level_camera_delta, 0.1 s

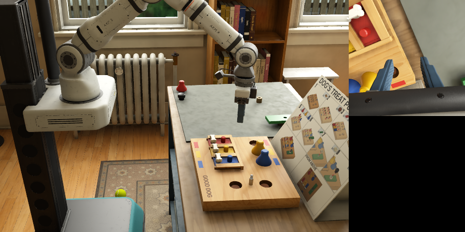R 236 636 1263, -1 100 0, 24 1 97, 44. Base. Camera 751, 0 45 89, 100 0 0

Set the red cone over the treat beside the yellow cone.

R478502551501488501500 B500500500
